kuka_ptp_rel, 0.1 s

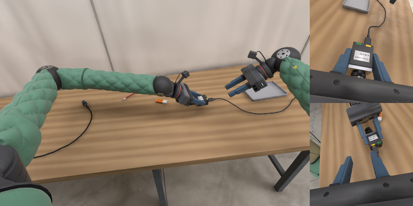R joints 70 22 -60 78 -61 92 -72, 814 60 148, -50 63 -59, 78 62 0, 40. L joints 76 61 -88 120 49 -32 -144, 780 173 70, 63 -55 -54, -66 -75 0, 44. Torso joints 564. Camera 211 -117 607, 52 55 -65, 65 -75 -11

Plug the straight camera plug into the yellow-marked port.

R: PTP_REL {A1 -0.18, A2 2.21, A3 0.78, A4 1.89, A5 -0.14, A6 -1.20, A7 1.50}
L: PTP_REL {A1 -0.51, A2 -2.22, A3 1.11, A4 -1.67, A5 -2.49, A6 -1.86, A7 2.65}
L: GRIP(28.0)
